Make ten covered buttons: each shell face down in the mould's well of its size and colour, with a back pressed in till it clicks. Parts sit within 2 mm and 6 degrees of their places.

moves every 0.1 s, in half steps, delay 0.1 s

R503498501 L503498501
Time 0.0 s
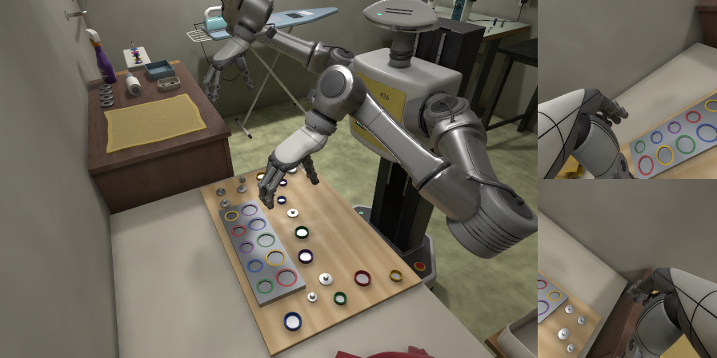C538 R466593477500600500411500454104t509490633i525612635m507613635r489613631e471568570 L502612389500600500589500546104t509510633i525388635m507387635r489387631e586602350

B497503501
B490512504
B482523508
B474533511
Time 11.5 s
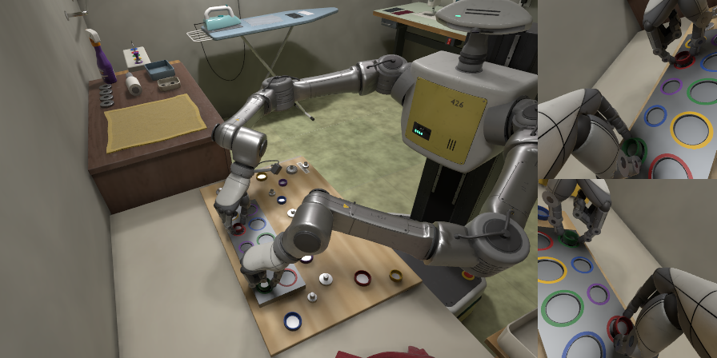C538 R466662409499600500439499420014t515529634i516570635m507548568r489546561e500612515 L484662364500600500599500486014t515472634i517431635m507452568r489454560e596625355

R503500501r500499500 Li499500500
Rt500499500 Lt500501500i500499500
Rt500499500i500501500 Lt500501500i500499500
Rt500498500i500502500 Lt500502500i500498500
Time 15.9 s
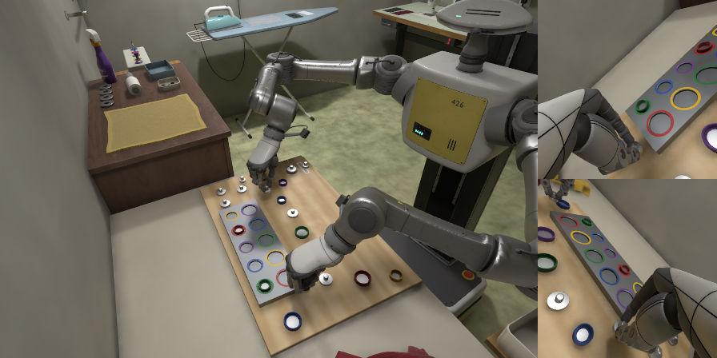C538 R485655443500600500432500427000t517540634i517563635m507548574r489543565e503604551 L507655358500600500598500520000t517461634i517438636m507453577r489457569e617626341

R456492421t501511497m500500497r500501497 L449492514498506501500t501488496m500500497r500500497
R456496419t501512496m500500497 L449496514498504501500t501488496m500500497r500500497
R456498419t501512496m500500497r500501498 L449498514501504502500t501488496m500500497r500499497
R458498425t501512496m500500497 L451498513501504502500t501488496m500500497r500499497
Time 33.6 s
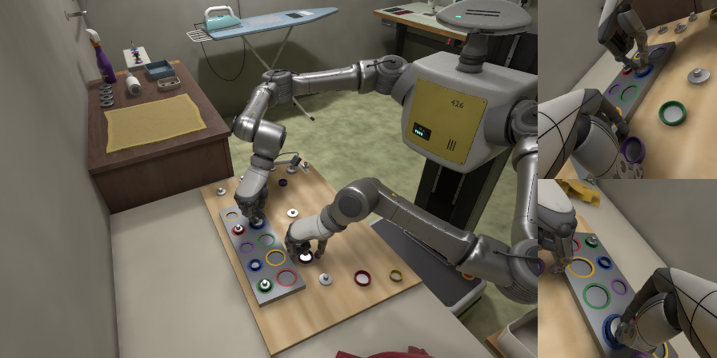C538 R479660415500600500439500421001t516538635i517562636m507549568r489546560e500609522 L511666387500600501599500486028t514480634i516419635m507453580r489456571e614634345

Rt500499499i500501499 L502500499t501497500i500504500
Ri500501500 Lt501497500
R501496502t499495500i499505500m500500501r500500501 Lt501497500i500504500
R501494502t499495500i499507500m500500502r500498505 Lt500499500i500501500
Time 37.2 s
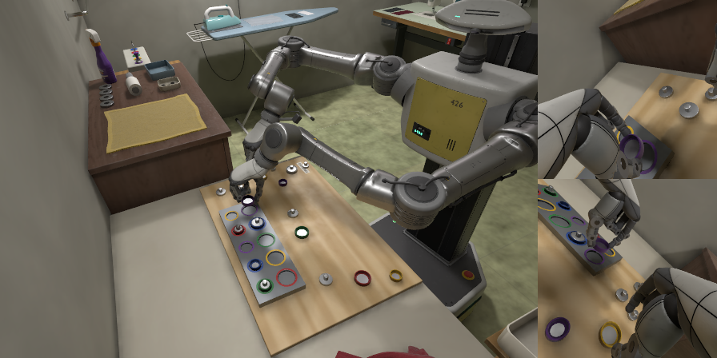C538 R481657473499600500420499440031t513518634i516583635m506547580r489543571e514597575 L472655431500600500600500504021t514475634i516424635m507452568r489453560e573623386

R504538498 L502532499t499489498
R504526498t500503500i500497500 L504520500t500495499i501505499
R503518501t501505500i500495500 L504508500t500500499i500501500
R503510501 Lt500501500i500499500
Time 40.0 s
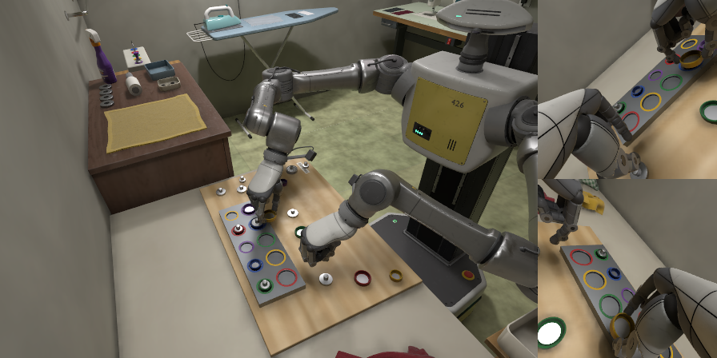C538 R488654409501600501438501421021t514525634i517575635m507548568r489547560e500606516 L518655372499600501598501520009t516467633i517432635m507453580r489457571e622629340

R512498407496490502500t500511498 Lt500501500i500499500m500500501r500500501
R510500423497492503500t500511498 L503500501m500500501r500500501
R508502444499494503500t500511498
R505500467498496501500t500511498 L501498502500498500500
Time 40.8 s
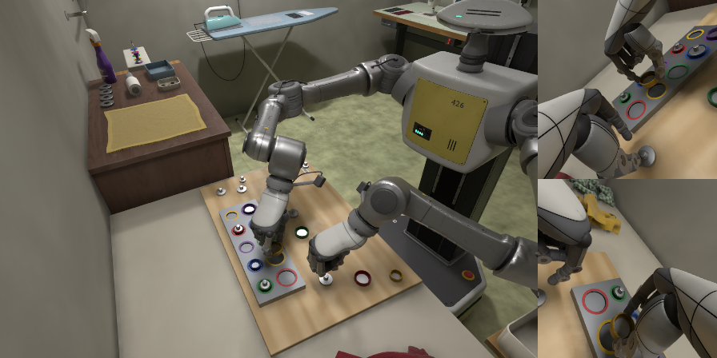C538 R491655384500600501446501416021t514525634i517575635m507548568r489547560e505607493 L521656368500600501598500521011t515468634i517430635m507453580r489457571e626629339

Rt500511498
Rt500511498
R500498504t500511498 L500498504
Rt500511498
Rt500511498
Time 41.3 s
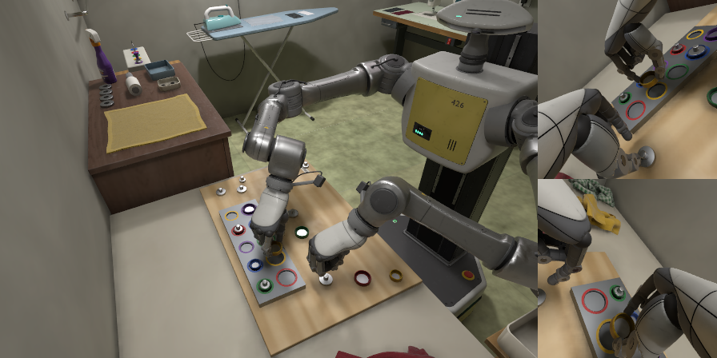C538 R491655384500600500446500416021t514525634i517575635m507548568r489547560e505607493 L521656368500600501598500521011t515468634i517430635m507453580r489457571e625629339

Rt500511498
Rt500511498
R501500502t500511498 L501500502
R503514503t500511498 L502514504
R503530503t500511498 L502530505
R503534503t500511498 L502534504498502501500
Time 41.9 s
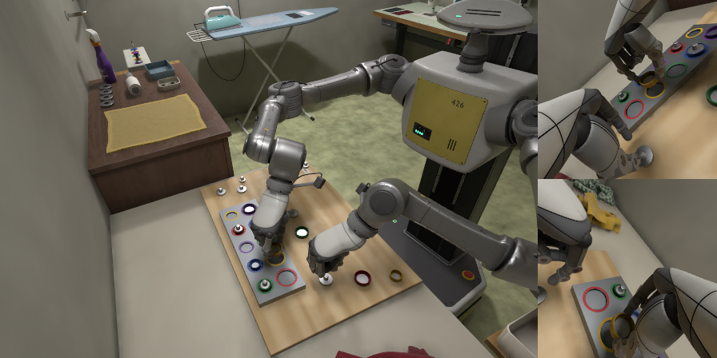C538 R491657385500600500446500416021t514525634i517575635m507548568r489547560e505608493 L521659369500600501598500521011t515468634i517430635m507453580r489457571e625630339

R501526502498500501500t500508499i500492499 L501528502t500499500i499501500
R501514502t500503500i500497500 L501518502500500500500t501496500i500504500
R502506504t500499500i500501500 L502510504
L502504504i501505500
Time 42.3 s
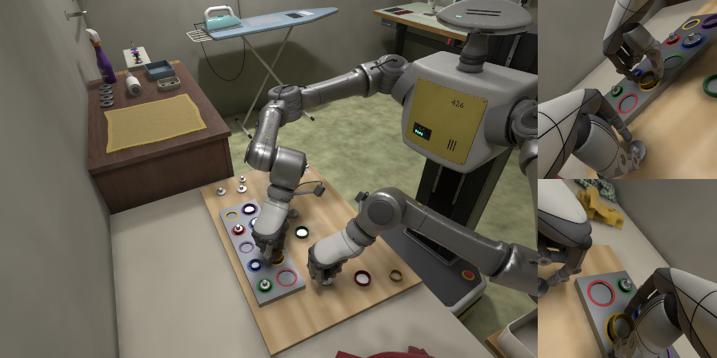C538 R491662384500600500446500416022t514524634i516576636m507548568r489547560e505611493 L521664369500600500598500521008t516466634i517432635m507453580r489457571e626634339

Rt500499500 Lt500497500i500505500
Rt500499500i500501500
Rt499497500i500503500 Lt500497500i500505500
R501494502t499496500i500505500 Lt501497500i501505500
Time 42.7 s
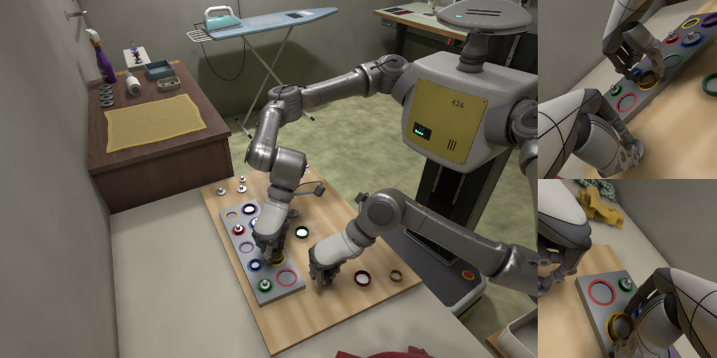C538 R491663385500600500446500416024t514522634i516577635m507548568r489547560e505612494 L521665369500600500598500521002t516463634i517437636m507453580r489457571e626634340

R501490502m500499503r500499502 L503496501t500499500i500502499
R501478502m500499506r500499505 L503482501t500495499i501506498m500500499r500500499
R500468504t501503500i500498500m500499512r500497511 L499466503t501491497i502509496m500500496r500500497
R493468518500502500500t501507500i500494500 L488458507500502500500t501489496i502510496
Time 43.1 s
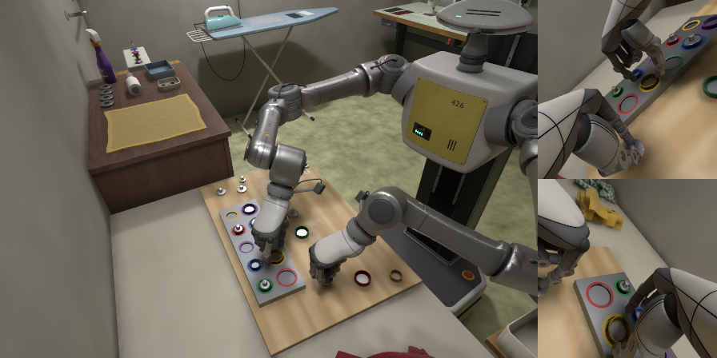C538 R491660385500600500446500416030t513519634i516582635m507547572r489546564e505610494 L521662369500600500598500521001t516463634i517439635m507453580r489456571e626633339

R481472537500506500500t502510500i500490500 L478460514500504500500t501488496i502511496m500500496r500500497
R466480557500510500500t500502500i500498500 L462466523500506500500t501489497m500500497r500500497
R455486572500512500500t500506499i500494499m500500499r500500499 L451474528498508501500t501489497m500500497r500500497
R451492583500514500500t500501500i500498500m500500501r501500500e484504568 L446486530498510501500t501489497m500500497r500500497
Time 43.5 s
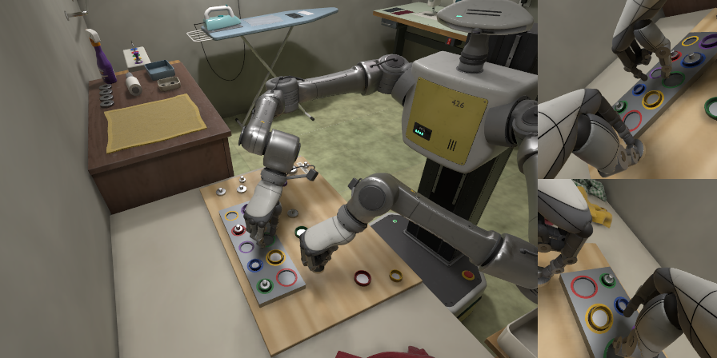C538 R486655394500600500441499419019t515526634i517575636m507547580r489543571e503607500 L515655372500600500599500517000t517462634i518440635m507453575r489456567e620629341

R448494586500514500500t501503500i500495500r501500500 L443494534500510500500
R448498586502514499500t500503500r500500501 L443498534500508500500t501489497m500500497r500499497
R448498586502516499500i500497499m499500500r499500500 L444498531498508501500
R448500586500516500500t500500501i500499500 L448498530499510503500t501489497m500500497r500499497
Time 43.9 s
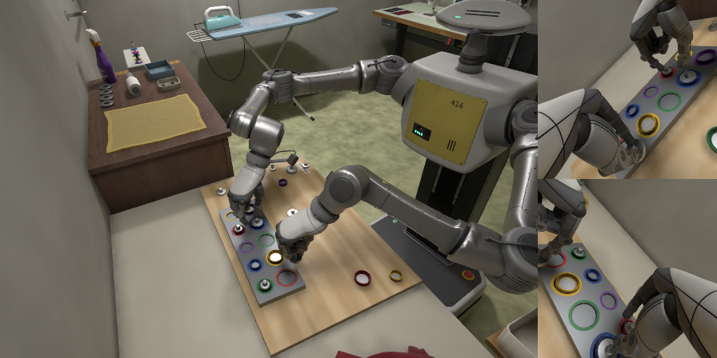C538 R474654412500600500433499426013t515530634i517571635m507547581r490543571e500607516 L502654379501600500599499510000t517462634i518439635m507453572r489456563e608627347

R449498583500514500500t500499500 L453498527501510502500e458492529
R450498585502514499500t500504499i500496499m500500499r500500499 L463500521501506502500t501489497m500499497r500499498e467490523
R450498585502514499500t500501500i499500500m501500500r501500500 L476502515499504503500
R448498584500514500500 L490502507
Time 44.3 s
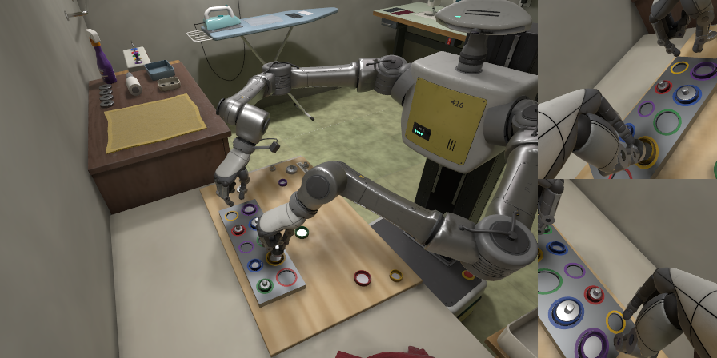C538 R462654431500600500425500434010t515532634i517568635m506547580r489543571e500606532 L492654384500600500600500504000t517462634i518439635m507452569r489455561e599625353

R449498583500516500500m500500501r500500501
R453498577500514500500
R457502571500512500500
R468506556501510502500
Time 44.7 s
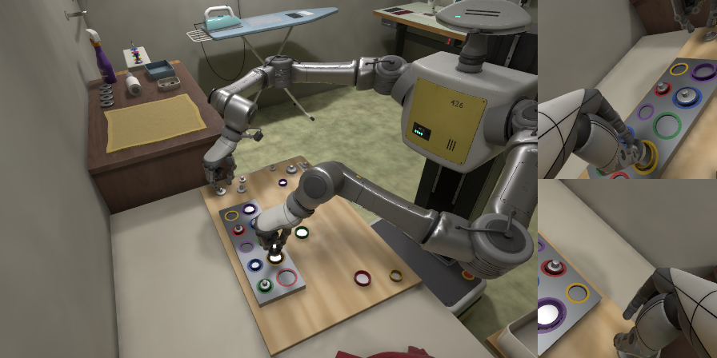C538 R451654449500600499418500443012t515531635i516570635m507547580r489543572e502605545 L491655385500600500600500503000t517462634i518439635m507451568r489454560e598625354

R479508537503508501500
R490504517
hold
R502498499
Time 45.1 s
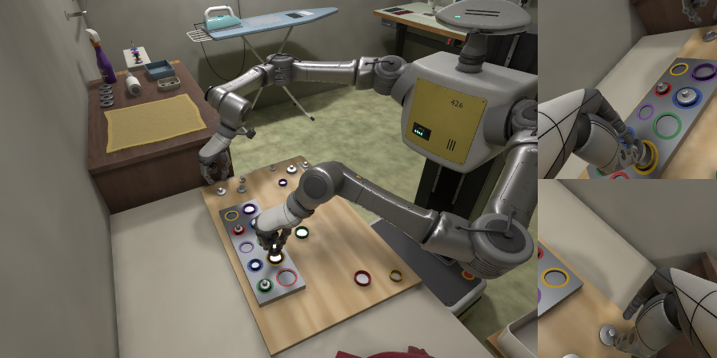C538 R447656457500600500415500447012t515531635i516570635m507547581r489543572e503605550 L491655385500600500600500503000t517462634i518439635m507451568r489454560e598625354

hold
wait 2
R505496498
R507496495 L504496498
hold
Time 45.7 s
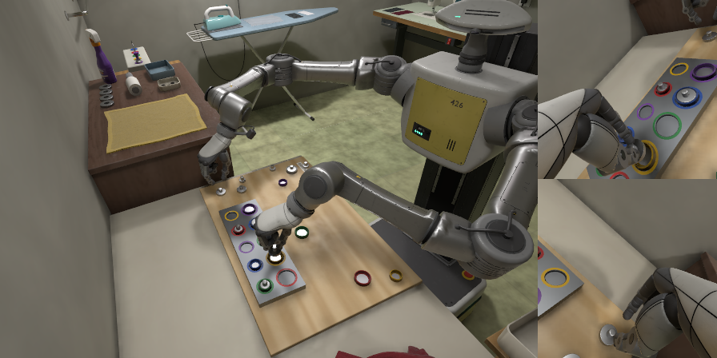C538 R447656456500600500415500447012t515531635i516570635m507547581r489543572e503605550 L491655385500600500600500503000t517462634i518439635m507451568r489454560e598625354

L504498498
hold
hold
R503514501 L504510500502500499500
R501532502498500501500 L505522502
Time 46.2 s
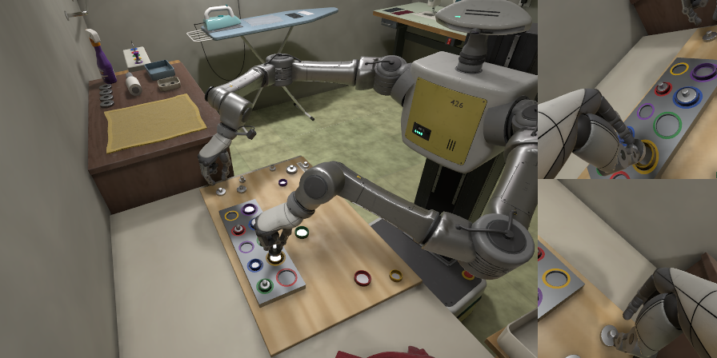C538 R447656456500600500416500447012t515531635i516570635m507547581r489543572e503605550 L491655384500600500600500503000t517462634i518439635m507451568r489454560e598625354

R500536500 L503524501
R503530501t500503500i500498500 L502518499t502492497i501508497r500499500
R504518500t501506500i501495500 L502512499t500497499i500503499
R504510500t501506500 L503506501t500501500i500499500r500501500
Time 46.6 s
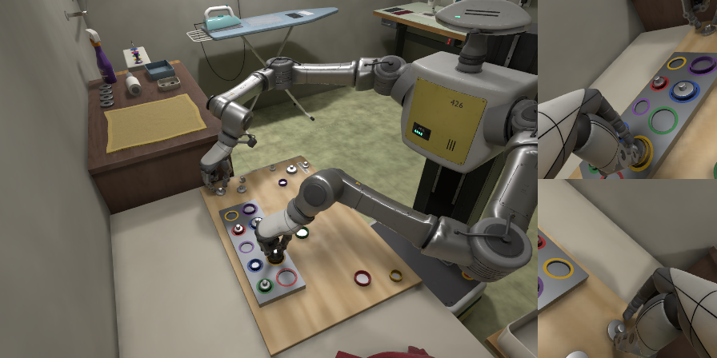C538 R447664456500600499416499446010t515532635i516569635m507547581r489543572e503608550 L491660385500600500600500504000t517462634i518439635m507451568r489454560e598628354

R503504501t501506500i501495500 L504502500r500501500
Rt501505500i500495500 Lt500501500i500499500
Rt501505500i500495500 Lt500501500i500499500
R502498499t500500499i500495500 L502498499t500503500i500497500
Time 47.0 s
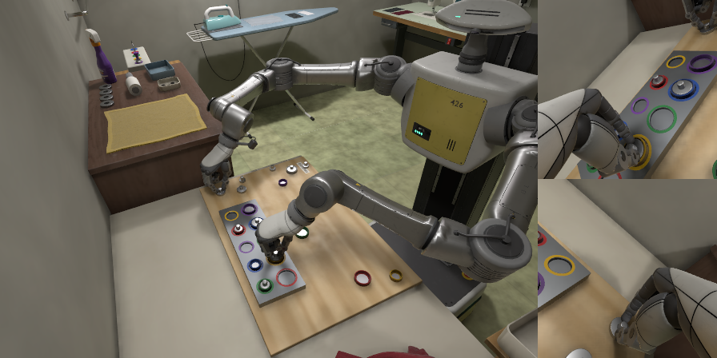C538 R447665456500600499416499446001t516538635i517564636m507547581r489543572e503609551 L492661385500600500600500503003t516463634i518437636m507451568r489455560e599629354

Rt500504499i500497499m500500499r500500499 L502496499t499504500i499494500m500501503r500501503
R502496499t501509497i501493497m500500497r500500498 L503490501i499495500m500500505r500501506
R502482499t502514496i502490496m500500496r500500497 L503482501m500501508r500501508
R504466498t501513496i502489496r500500497 L506476499m500501507r500501506
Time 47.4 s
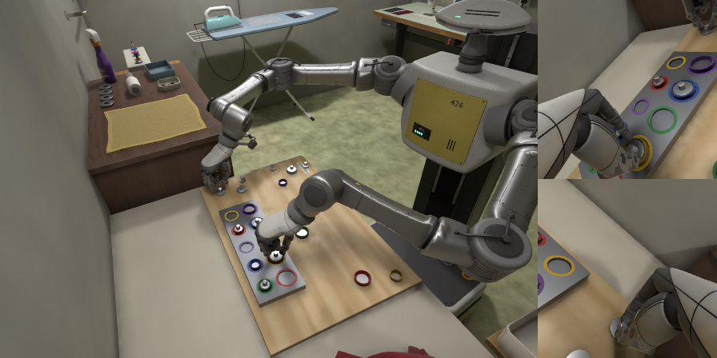C538 R447665456500600499416499446000t517539634i517562635m507547579r489544570e503609550 L491659385500600500600500503009t516467634i517432636m507452571r489456564e598628354

R512458493500498500500t501512496m500500497r500500497 L519482498m500499504r500501505
R521458484500496500500t501512496m500500497r500500497 L532492499m500500502
R529464472500492500500t501512496m500500497r500500497 L525506498m500500502r500500502
R537474464502490499500t501512496m500500497r500500497 L509516496m500500502
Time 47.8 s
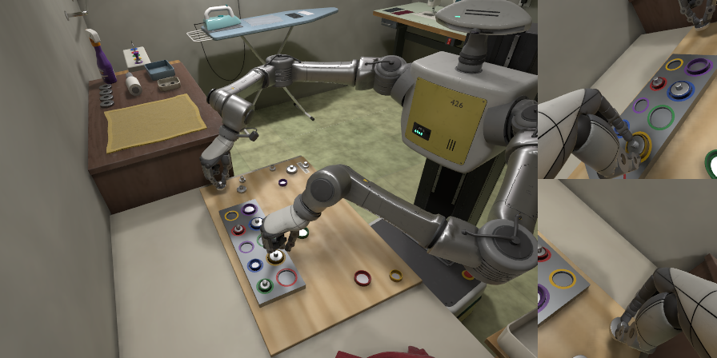C538 R449656454500600499417499445000t517540634i517562635m507547575r489544567e503606550 L496657385500600500600500504010t516468634i517431636m507452577r489457570e601627352

R540486461502488499500t501512496m500500497r500501497 L502530495m500500502
R541496460500488500500t501511496m500500497r500501497 L504542494i499499500m500500502
R542500457500488500500t501511496m500500497r500501497 L506544493
R541500454500488500500t501511496m500500497 L506538493i499497501
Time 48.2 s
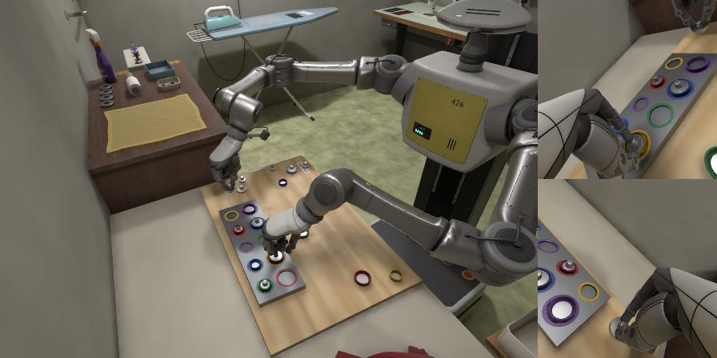C538 R458654446500600500422499438000t517539634i517562635m507547571r489544563e502605546 L495659384497600500600503503008t516468634i517434634m507453580r489457571e602630352

R541502454499488498500t501512496m500501497r500501498 L505512498i499496502
R540500456499488498500t501512497 L507488506t499503500i498492502
R538498462500488500500t501512497r500502499 L514480518t499507500i499488502
R537496466500488500500t501512497 L523476533t498510500i499486501
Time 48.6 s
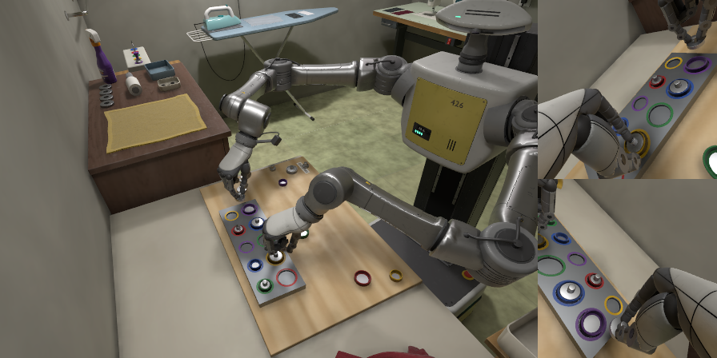C538 R466655436500600500428500431000t517539634i517562635m507548568r489546560e501606540 L496657385499600501600501504012t515469634i516429636m507453580r489457571e602629352

R533496475500492500500t501512496 L536480552t498511500i500490500
R523498483500494500500t501512496 L542486567t498509500
R511500491t501511496 L544496570e495502504
Rt501511496 L541502567t500502500
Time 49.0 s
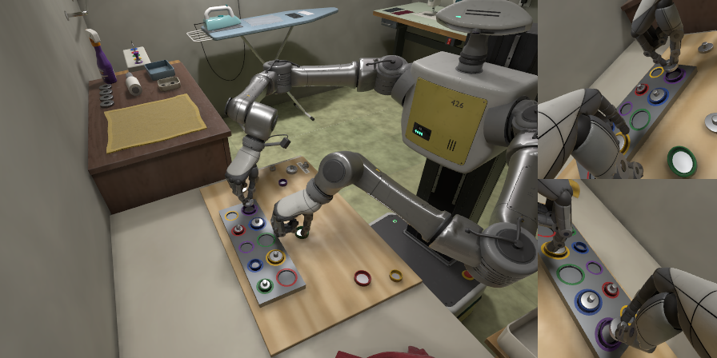C538 R472654431500600500432500426000t517540634i517562635m507548568r489547560e500606536 L504654397499600500600501504030t513481634i516417636m507453580r489457571e602629352

Rt501511496 L534506553
R503498501t501512496 L525510537
Rt501512496 L513506519
Rt501511496
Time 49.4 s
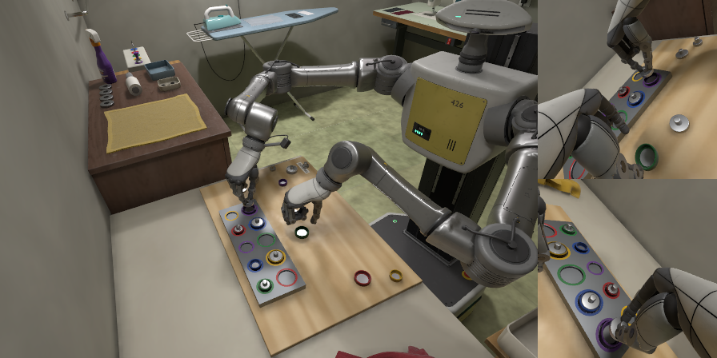C538 R472655431501600500432500426000t517540634i517562635m507548568r489547560e500606536 L510656407500600500600500504031t513482634i516417636m507453580r489457571e601631353

Rt501511496
Rt501511497
Rt501512497
Rt501512497
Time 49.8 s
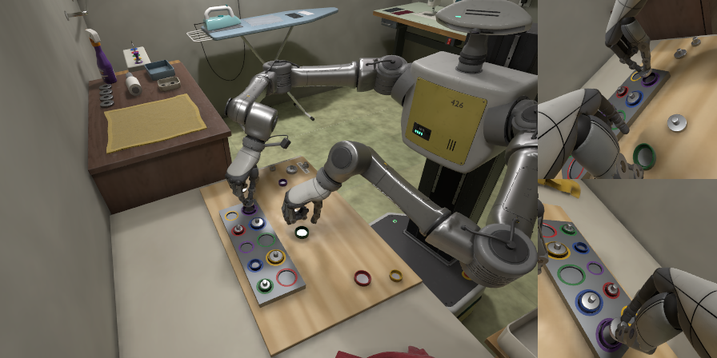C538 R472655431501600500432500426000t517539634i517562635m507548568r489547560e500606536 L510656407500600500600500504031t513482634i516417636m507453580r489457571e601631353

Rt501512496
Rt501511496
R501498502t501511496
Rt501511496
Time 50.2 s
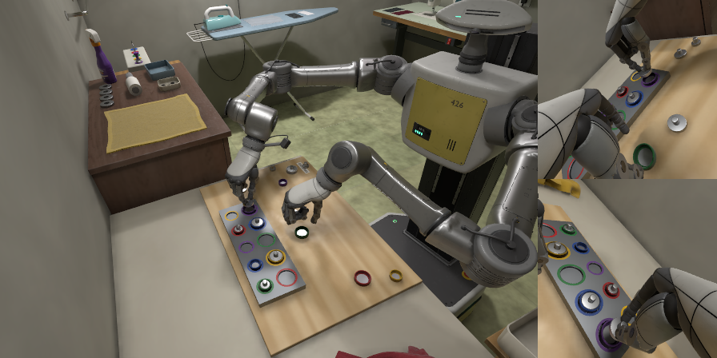C538 R472655431501600500432500426000t517539634i517562635m507548568r489547560e500606536 L510656407500600500600500504031t513482634i516417636m507453580r489457571e601631353

Rt501512496
Rt501512496
R504506498t501511497 L503510501500498500500
R505518498501500502500t501511497 L503530501
R505522498t501511497 L503540501
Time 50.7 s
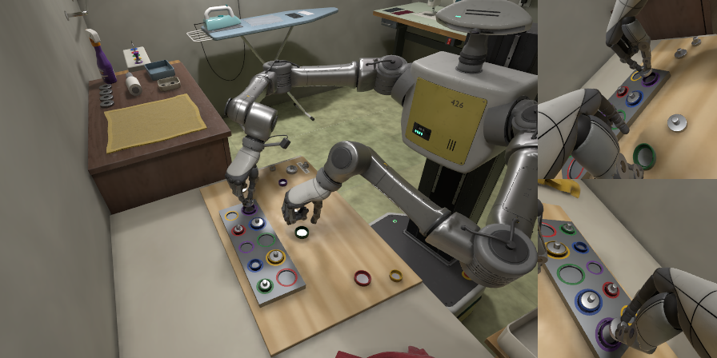C538 R472655431501600500432500426000t517539634i517562635m507548568r489547560e500606536 L510657407500600500600500504031t513482634i516417636m507453580r489457571e601632353

R505518498t501512496 L503538501
R504514500t500506498i501494498 L503530501t501495500i501505500
R503510501t500500499i500499500 L503520501t501494500i500507500
R503504501t500499500i500501500 L503510501
